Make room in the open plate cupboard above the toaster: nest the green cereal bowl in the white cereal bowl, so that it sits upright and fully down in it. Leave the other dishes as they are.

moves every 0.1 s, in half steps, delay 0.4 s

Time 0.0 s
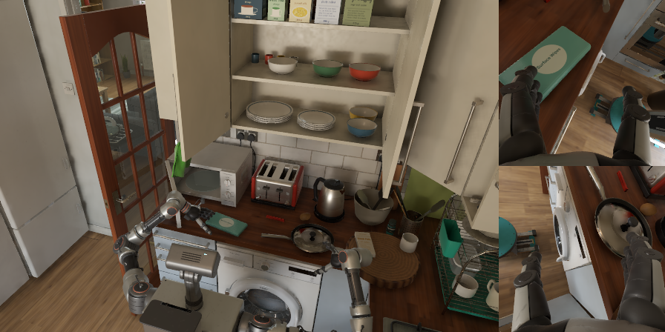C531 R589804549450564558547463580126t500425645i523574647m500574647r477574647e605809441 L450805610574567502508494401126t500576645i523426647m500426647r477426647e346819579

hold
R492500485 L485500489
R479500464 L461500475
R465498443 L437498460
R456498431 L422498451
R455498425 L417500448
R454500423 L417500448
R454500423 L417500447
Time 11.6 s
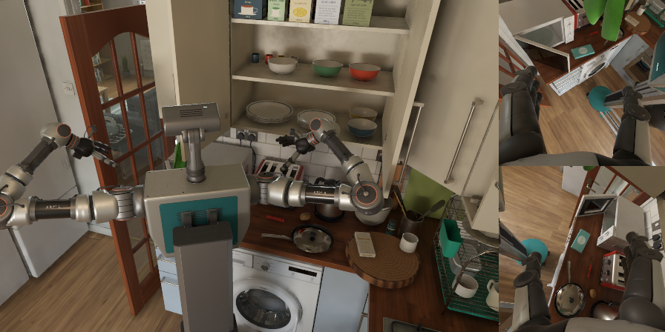C531 R537682581428564527502463593126t500425645i523574647m500574647r477574647e601671488 L354682568564567538555494417126t500576645i523426647m500426647r477426647e301675469

E466520
E433539
E401558
E379570
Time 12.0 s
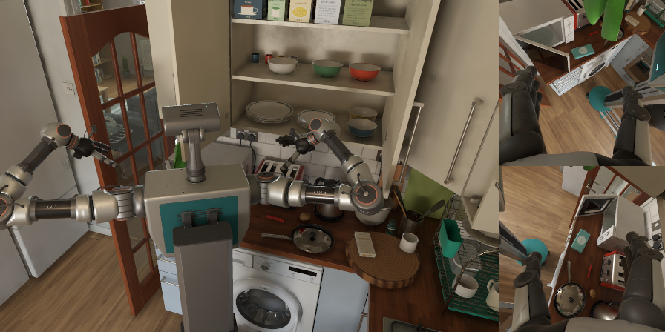C531 R537682581428564527502463593126t500425645i523574647m500574647r477574647e601671488 L354682568564567538555494417126t500576645i523426647m500426647r477426647e301675469

E371575
E380570
E405555
E441535
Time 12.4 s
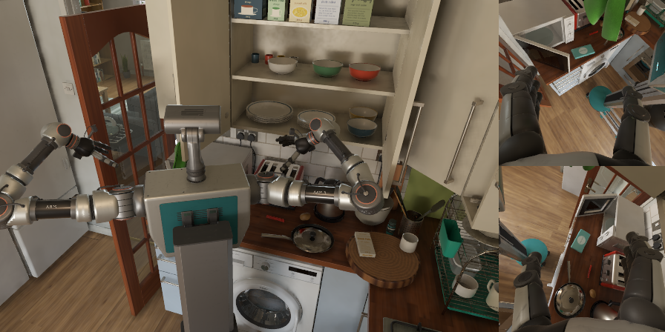C531 R537682582428564527502463593126t500425645i523574647m500574647r477574647e601671488 L354682569564567538555494417126t500576645i523426647m500426647r477426647e301675469

hold
hold
hold
hold
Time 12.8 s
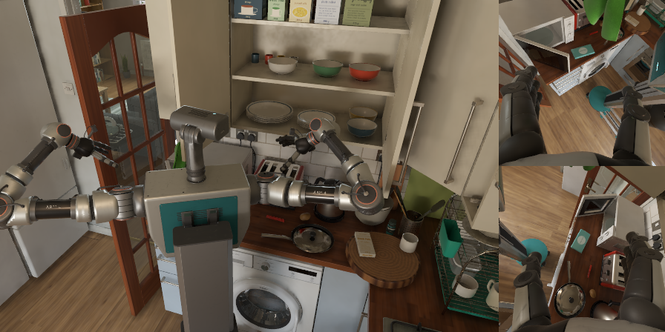C531 R537682581428564527502463593126t500425645i523574647m500574647r477574647e601671488 L354682568564567538555494417126t500576645i523426647m500426647r477426647e301675469

hold
hold
R509480510505506497500t500502500i500498500m500498500r500498500
R521460520509510492500t500508500i500492500m500492500r500492500
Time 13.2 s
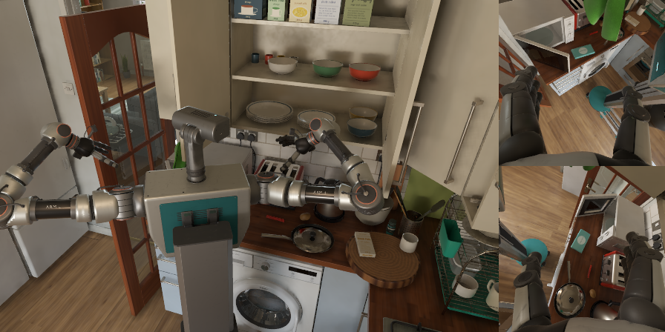C531 R537682581428564527502463593126t500425645i523574647m500574647r477574647e601671488 L354682569564567538555494417126t500576645i523426647m500426647r477426647e301675469

R528444527513514487500t500512500i500488500m500488500r500488500e507494517
R532432534516518484500t500511500i500489500m500489500r500489500e512500528
R536424539519520482500t500509499i500489499m500489499r500489499e508486526
R538420539519522482500t500507499i500489499m500489499r500489499
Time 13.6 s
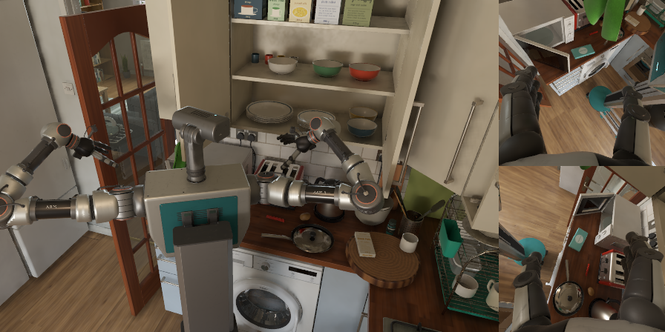C531 R538679583430565530504461592126t500426645i523572647m500572647r477572647e600671488 L354682569564567538555494417126t500576645i523426647m500426647r477426647e301675469

R540418541519522482500t500506500i500489500m500489500r500489500
R540418541521522481500t500506500i500488500m500488500r500488500
R540418541521522481500t500507500i500487500m500487500r500487500
R540420541522522483500t500509500i500488500m500488500r500488500e481446503
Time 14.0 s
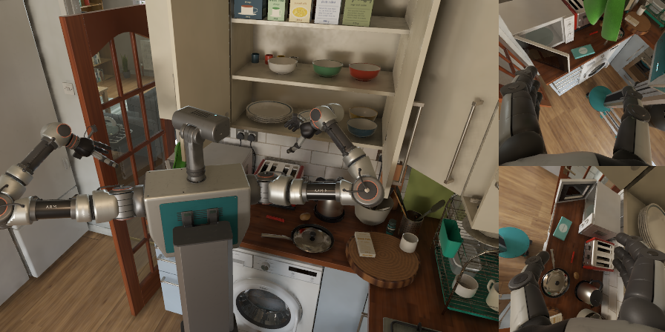C531 R546664591444568547510449586101t500439645i523557647m500557647r477557647e602669493 L354682569564567538555494417126t500576645i523426647m500426647r477426647e301675469

R538420542522522483500t500510500i500488500m500488500r500488500e478446500
R540418541521524481500t500510499i500488500m500488500r500488500e476444504
R540420541521524481500t500510500i500488500m500488500r500488500e473444503
R538420542521522481500t500510500i500490500m500490500r500490500e472444502
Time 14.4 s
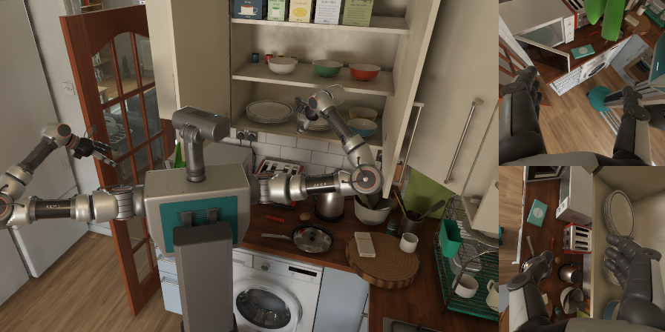C531 R554648599460567562515438577083t500444645i523544647m500544647r477544647e601659497 L354682568564567538555494417126t500576645i523426647m500426647r477426647e301675469

R538420542521522481500t500511500i500495500m500495500r500495500e474450508
R541420543523522480500t500512500i500497500m500497500r500497500e485464524
R541420543521522481500t500512500e487466528
R540422545521522481500t500502500e488468532
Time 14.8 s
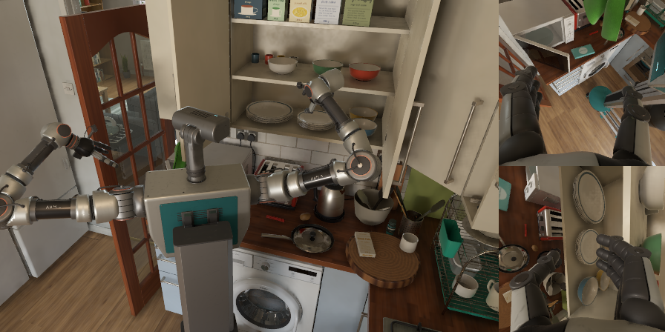C531 R564628609484560578517424562055t500456645i523529647m500529647r477529647e596646498 L354682568564567538555494417126t500576645i523426647m500426647r477426647e301676469

R540426548519522482500t500508498i500495499m500495499r500495499e490470538
R537434552516520484500t500503500i500499500m500499500r500499500
R535450563508516487500t500505500e482466553
R532468573500510493500t500505499i500498500m500498500r500498500e486472569
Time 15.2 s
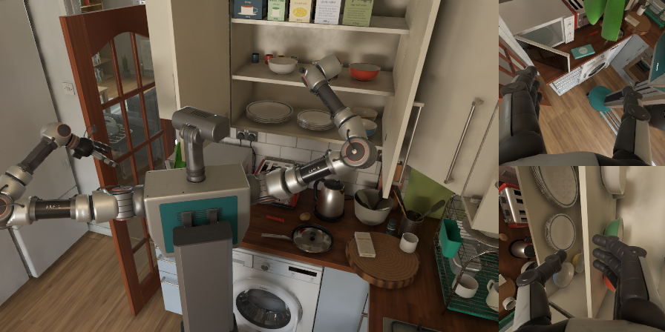C531 R574610619505549587514413548039t500468645i523525647m500525647r477525647e591637503 L354682568564567538555494417126t500576645i523426647m500426647r477426647e301675469

R530488584492506498500t500515495i500493498m500493498r500493498e478466575
R529502586486504500500t500502500i500500499m500500499r500500499
R521506575487502502500i500503501m500503501r500503501
R515504558489500502500t500494502
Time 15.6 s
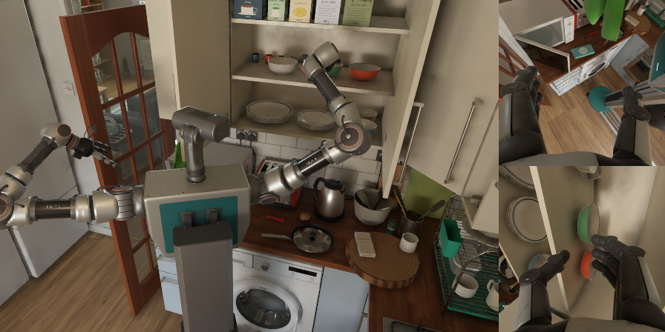C531 R582597631520541589511409540033t500472645i523523646m500523646r477523646e588629513 L354682568564567538555494417126t500576645i523426647m500426647r477426647e301675469

R508502530i500503501m500503501r500503501
hold
hold
R501500497500500500500
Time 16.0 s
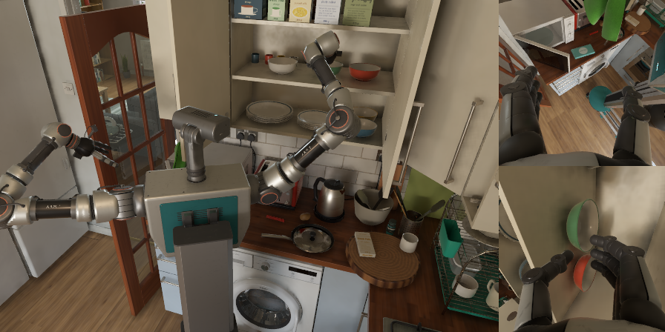C531 R587597646522549584513413547025t500478644i523521646m500521646r477521646e582621529 L354682569564567538555494417126t500576645i523426647m500426647r477426647e301675469

hold
hold
R499510510
R503518515497500499500t500501501i500499500m500499500r500499500
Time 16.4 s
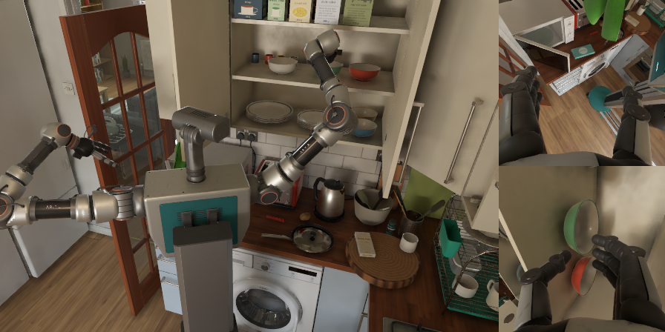C531 R588597650521551583513414549032t500475644i523524647m500524647r477524647e580620533 L354682569564567538555494417126t500576645i523426647m500426647r477426647e301675469

R505526518t500502500i500498500m500498500r500498500
R506530520497500499500t500501500
R507532522496500501500t500503499
R506530523t500500501
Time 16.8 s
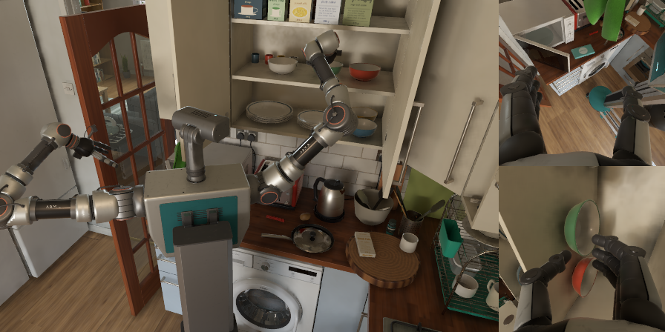C531 R588598651521551583513414550032t500474644i523524647m500524647r477524647e580620534 L353682569564567538555494417126t500576645i523426647m500426647r477426647e301675469

R503530522497500502500t500503499i500498499m500498499r500498499
R503530522t500501500i500499500m500499500r500499500
R503526519497500499500t500503499i500498500m500498500r500498500
R503522515497500499500t500507498i500496499m500496499r500496499
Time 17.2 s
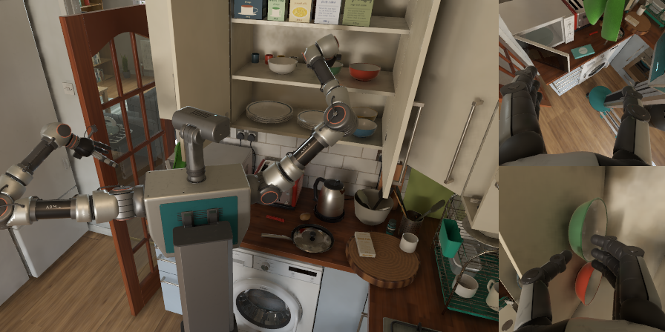C531 R589605655521554581513416552028t500476644i523522647m500522647r477522647e581621537 L354682568564567538555494417126t500576645i523426647m500426647r477426647e301675469

R503512508t500510497i500494499m500495499r500494499
Rt500498501i500500501m500501500r500501500
R500500500i500502501m500503501
Rt500498502i500501500m500499501r500502501
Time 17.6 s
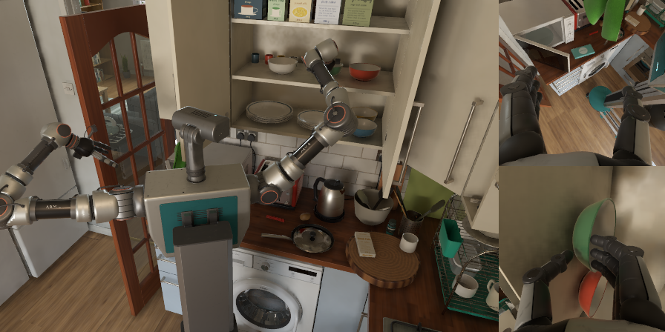C531 R590610660521556580514417554026t500477644i523522647m500521646r477521646e582623539 L354682569564567538555494417126t500576645i523426647m500426647r477426647e301675469

Rt500503501m500496501
hold
R500500500t500505500m500495500
Rt500505500m500494500
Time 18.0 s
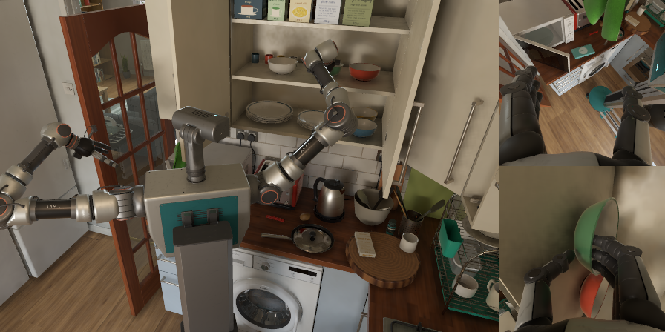C531 R590612661521556580514417554023t500479644i523520647m500520646r477521646e582623540 L354682569564567538555494417126t500576645i523426647m500426647r477426647e301675469

Rt500505500m500494500
Rt500505500m500494500
Rt500505500m500499499
Rt500505500
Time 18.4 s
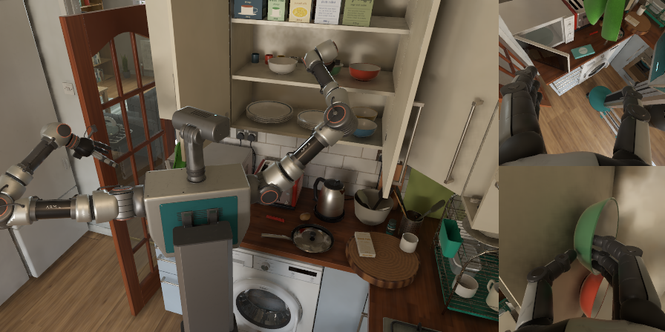C531 R590612661521556580514417554013t500484645i523520646m500515647r477521647e582623540 L354682569564567538555494417126t500576645i523426647m500426647r477426647e301675469

Rt500505500
Rt500504498i500498499m500495498r500496499
Rt500513493i500492498m500489496r500491497
Rt500522486i500487496m500483493r500486495
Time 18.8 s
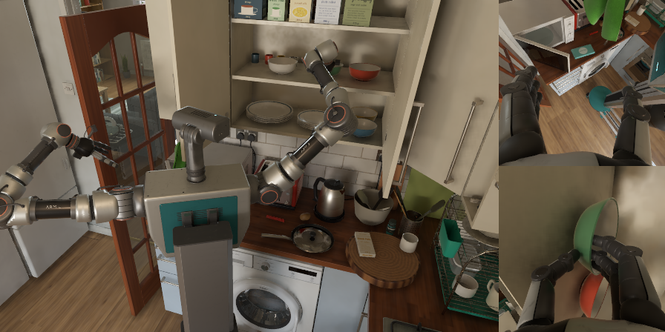C531 R590612661521556580514417554006t500489645i523520646m500512647r477521647e582623540 L354682569564567538555494417126t500576645i523426647m500426647r477426647e301675469

Rt500524485i500486495m500482493r500486495
R499496498
R498486497503500501500m500483493
R498474494504500499500
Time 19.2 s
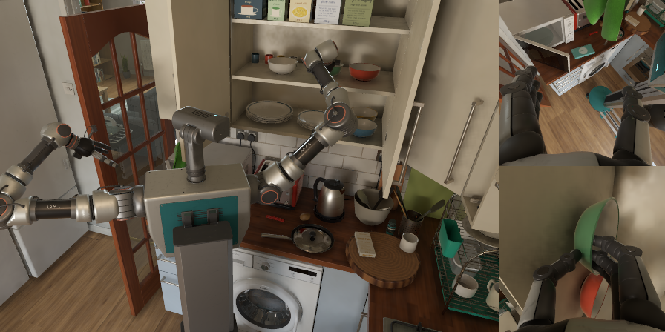C531 R590612661521556580514417555003t500491644i523519646m500512647r477519646e582623540 L354682569564567538555494417126t500576645i523426647m500426647r477426647e301675469

R498468494506500498500r500489496
R497468495506500498500
R497480495t500519489i500486495m500482491r500488496
R498492497503500498500t500517491i500485494m500481491
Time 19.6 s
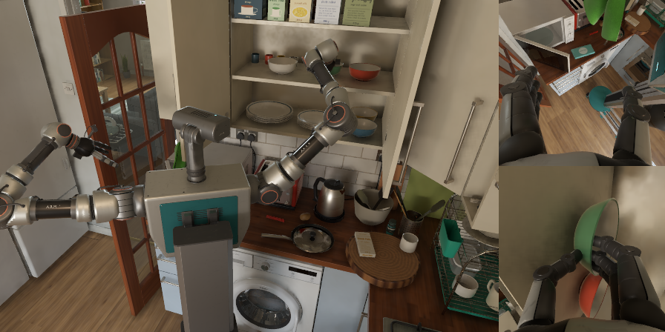C531 R590611661521556580514417554000t500493643i523517646m500510647r477516646e582623540 L354682569564567538555494417126t500576645i523426647m500426647r477426647e301675469

hold
hold
R481492503
R457482507503500498500t500515492m500480490r500487495e488490508
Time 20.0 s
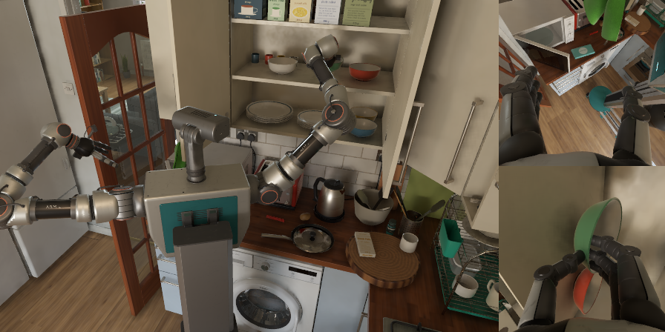C531 R590606660521554581513416552000t500497641i523518646m500511648r477516646e580621540 L354682569564567538555494417126t500576645i523426647m500426647r477426647e301675469

R436474509505498497500e487490513
R427470510507498496500e486492519
R423468511507498496500e485494527
R423470511507498496500e483492533
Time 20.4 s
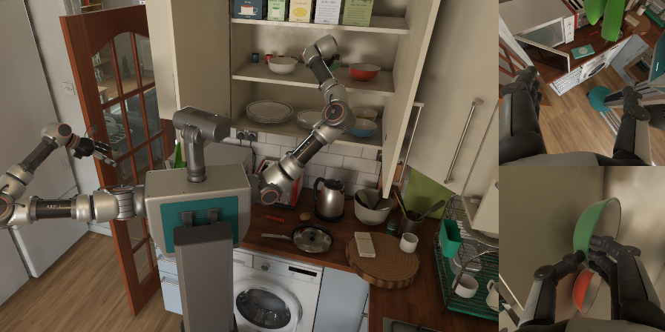C531 R589605660521553582513415552000t500497641i523518646m500511648r477516646e580621540 L354682569564567538555494417126t500576645i523426647m500426647r477426647e301675469

R424474513e480490531
R424476513504498499500t500514493i500484493m500480489r500488494e476492533
R421484512e478496539
R419492511500498500500e477498542
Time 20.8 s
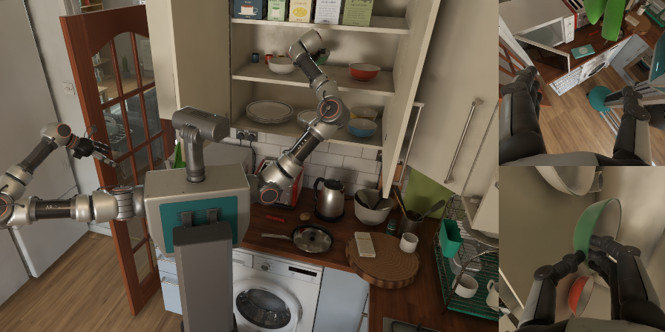C531 R571598663522550584510413549000t500497641i523518646m500511648r477516646e576619545 L353682569564567538555494417126t500576645i523426647m500426647r477426647e301676469

R419496511499496498500e474494540
R423498511497496499500e470494537
R433498509e473496535
R448498509t500513494m500479489e475494524
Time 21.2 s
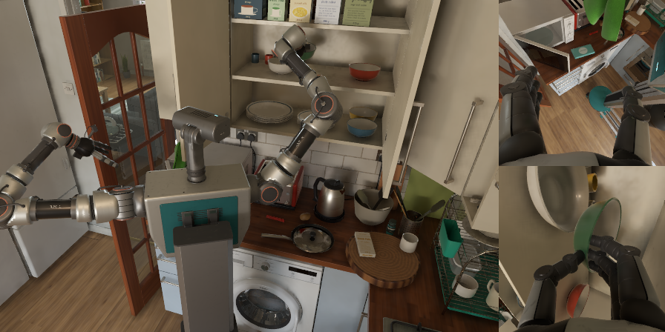C531 R554595666522549584509413548000t500497641i523517646m500511647r477516646e571617552 L354682569564567538555494417126t500576645i523426647m500426647r477426647e301676469

R472500505e485494510
Re495498503
hold
hold
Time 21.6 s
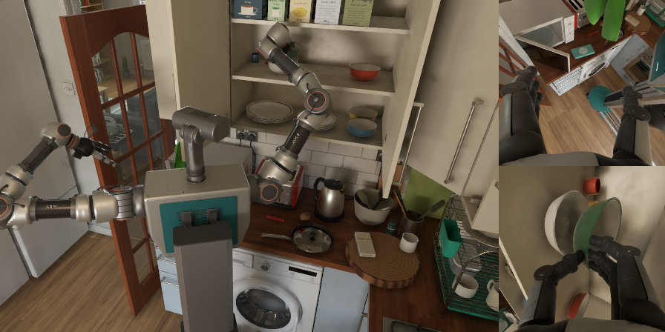C531 R540594668521551584508414550000t500497641i523517646m500511647r477516646e565616561 L354682569564567538555494417126t500576645i523426647m500426647r477426647e301675469

hold
R499504498493500500500e493500514
R496510498484502501500e483502528
R497518499478504500500t500512495i500484493r500487495e473496528
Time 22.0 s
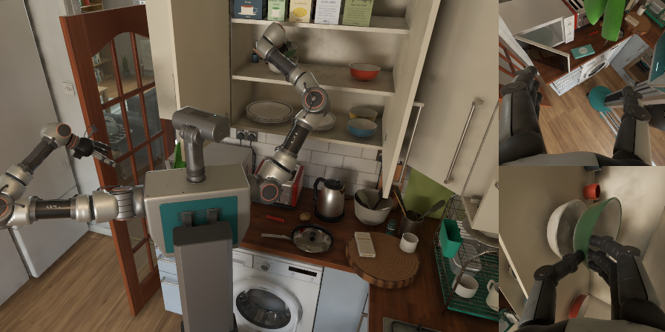C531 R536595669520551584508414550000t500496641i523517646m500511647r477516646e563615562 L354682569564567538555494417126t500576645i523426647m500426647r477426647e301676469

R497522499476504500500e467492522
R498520497481504501500
R498518497488502501500
R501514497
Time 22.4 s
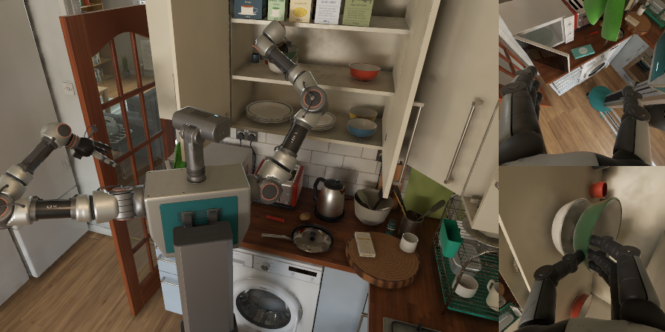C531 R536597669521558579509419558000t500496641i523517646m500511647r477516646e561616565 L354682569564567538555494417126t500576645i523426647m500426647r477426647e301675469

R502512499497502499500t500509497i500488495m500484492r500490496
R501506497t500503499i500496499m500494498r500497499
Rt500499500i500501500m500501500r500501500
Ri500501500m500501500
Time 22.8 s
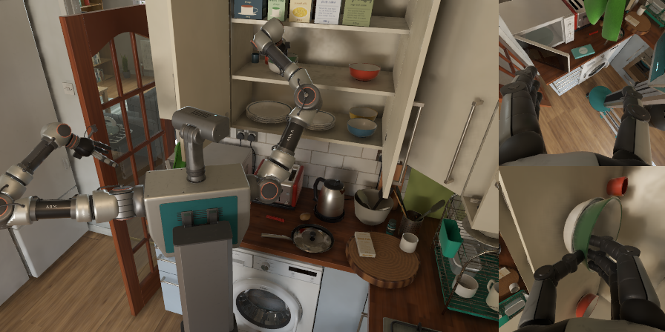C531 R536601668522568570510427567000t500496641i523517646m500510647r477516646e556615568 L353682569564567538555494417126t500576645i523426647m500426647r477426647e301676469

Rt500498500i500502499m500501499r500501499
Rt500497500i500502499m500501499r500501499
Rt500496500i500503499m500502499r500502499
Rt500496500m500502499r500502500
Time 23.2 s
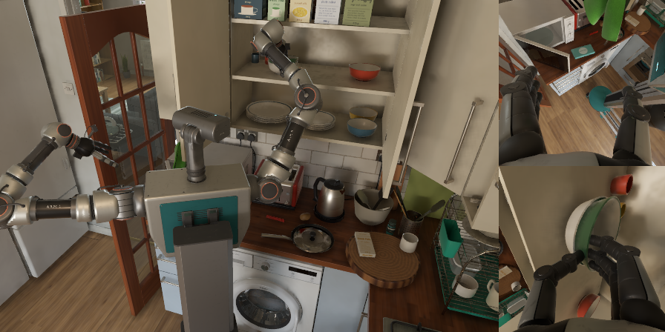C531 R536603669523569569510428569000t500495642i523518647m500512648r477518647e556615568 L354682569564567538555494417126t500576645i523426647m500426647r477426647e301675469

Rt500498500m500502499
Ri500499500m500501500r500499500
Rt500494501i500501500m500504500r500501500
R500496500t500491502i500500501m500504500r500500501
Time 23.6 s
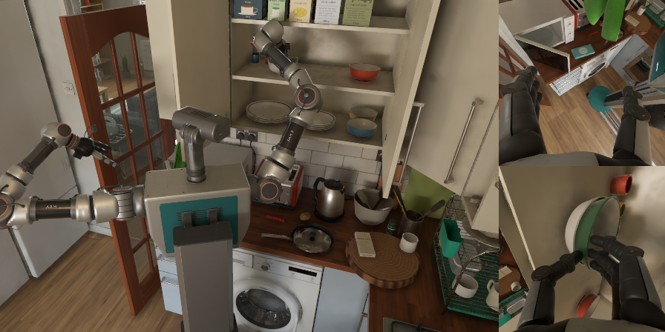C531 R536603668523569569510428568005t500492642i523521646m500515648r477520646e556615568 L354682569564567538555494417126t500576645i523426647m500426647r477426647e301675469

R500492500t500490502r500500501
R500486500t500491502i500501500m500503499r500501500
R500484500t500493502i500499500e494502509
R500486500e496504512
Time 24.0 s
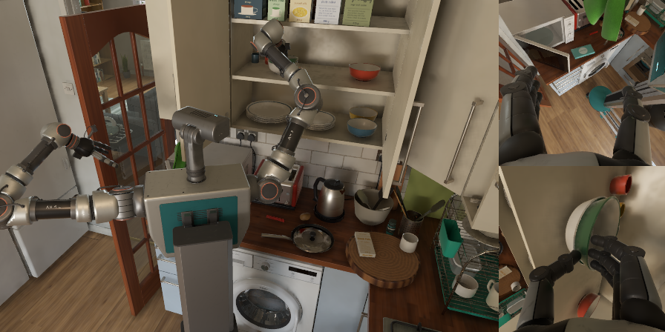C531 R536603668523568569510428568012t500489642i523522646m500518647r477520646e556615568 L354682568564567538555494417126t500576645i523426647m500426647r477426647e301675469

R501490502m500501500e497504509
R501494502e497504507
Rt500499500e498504504
hold
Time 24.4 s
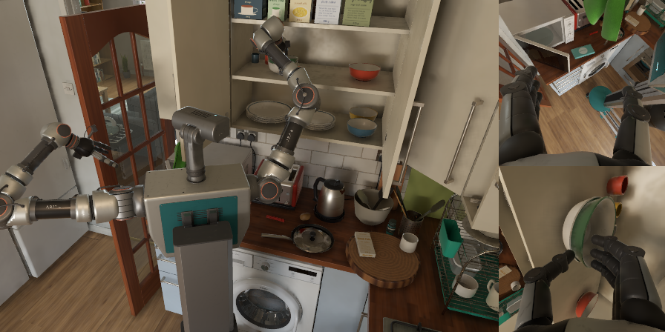C531 R536600668523569569510428568024t500479644i523522646m500521646r477521647e555615569 L353682568564567538555494417126t500576645i523426647m500426647r477426647e301675469

hold
hold
hold
R498506494502498506500
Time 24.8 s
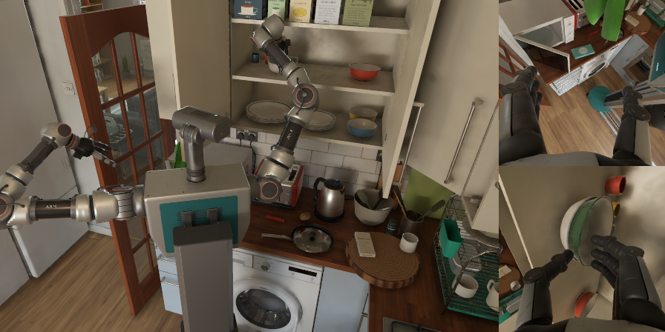C531 R536599668523569569510428568026t500477645i523522646m500521646r477522647e554615571 L354682569564567538555494417126t500576645i523426647m500426647r477426647e301675469

R496512486503496512500
R497516485503498512500
R499518488503498508500
R498518494501498504500
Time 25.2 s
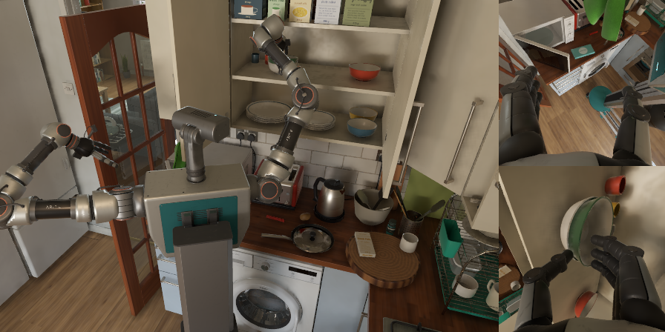C531 R536599668522568569511428568027t500477645i523522646m500521646r477522647e554615571 L353682568564567538555494417126t500576645i523426647m500426647r477426647e301675469

R499516498
R498516501
R498514501
R500510500
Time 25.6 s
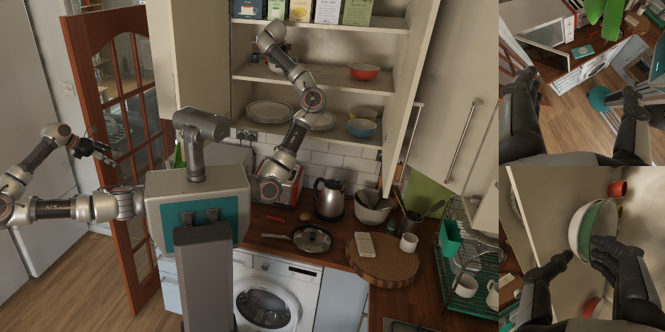C531 R535602665516568572515427566027t500477645i523522646m500522646r477522647e561618569 L354682568564567538555494417126t500576645i523426647m500426647r477426647e301675469

Rm500499500
hold
Ri500498500m500498500r500498500
Rt500499500i500499500m500499500r500499500
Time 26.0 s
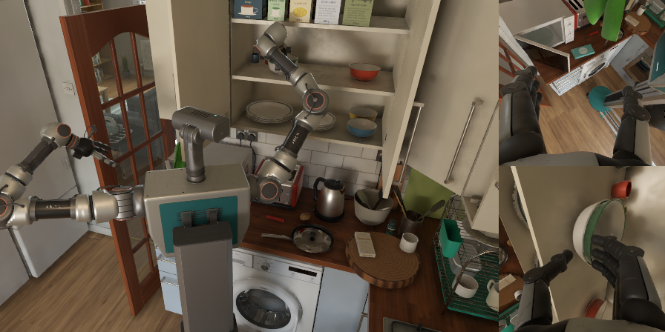C531 R535605665516568572515427566028t500477645i523522647m500522646r477522647e564619568 L353682568564567538555494417126t500576645i523426647m500426647r477426647e301675469

R499498496
R497492488500500500500t500497500i500501500m500501500r500501500
R493484468504500499500t500496500i500503500m500503500r500503500
R490480449511500498500t500498500i500502500m500502500r500502500
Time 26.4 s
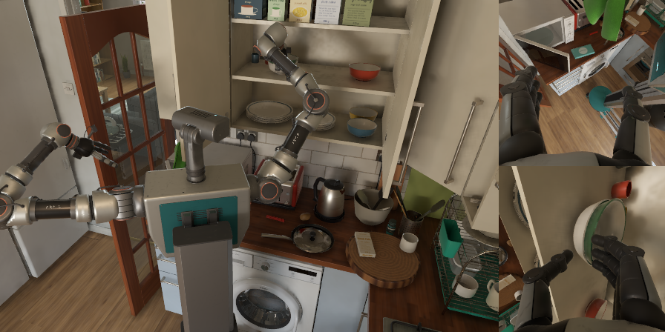C531 R535605665516568572515427566028t500477645i523523647m500523647r477523647e564619568 L353682568564567538555494417126t500576645i523426647m500426647r477426647e301675469

R486480432515500497500t500493500i500507500m500507500r500506500
R485484424518500495500t500498500i500502500m500502500r500502500
R485490424524500493500t500493500i500506500m500506500r500506500
R486498430527500494500t500498500i500501500m500501500r500502500
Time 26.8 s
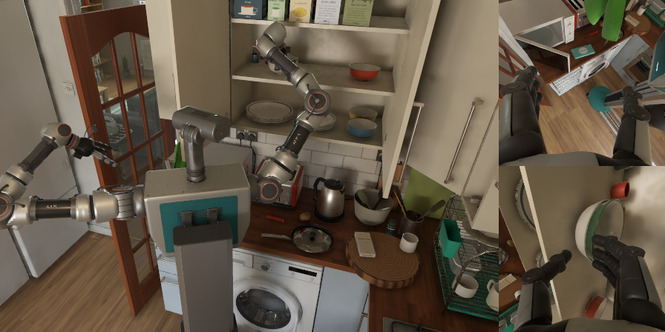C531 R534603662516567572515426565031t500475645i523524647m500524647r477524647e565619566 L354682569564567538555494417126t500576645i523426647m500426647r477426647e301675469

R486504437527500494500t500493500i500507500m500507500r500507500e545528470
R487506441525500495500t500498500i500502500m500502500r500502500
R488504450524498496500t500493500i500507500m500507500r500506500
R490502461519498497500t500489500i500510500m500510500r500510500
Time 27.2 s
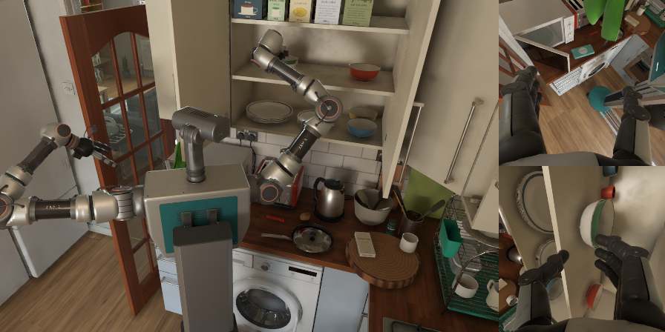C531 R530599644519552583511415551042t500470645i523529647m500529647r477529647e573620556 L354682568564567538555494417126t500576645i523426647m500426647r477426647e301675469

R494500477511500498500t500487500i500513500m500513500r500513500
hold
R498500501
hold
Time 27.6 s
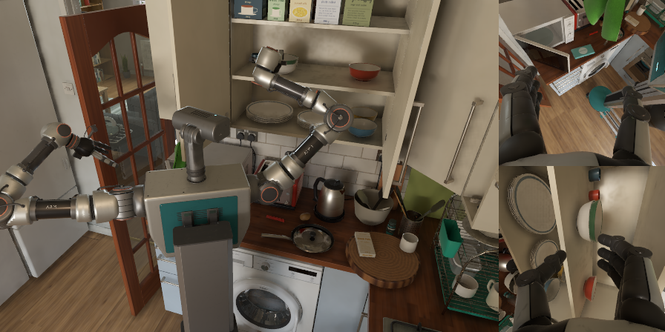C531 R528600633520536591508407535049t500466645i523533647m500533647r477533647e582626550 L354682569564567538555494417126t500576645i523426647m500426647r477426647e301675469

hold
hold
hold
hold
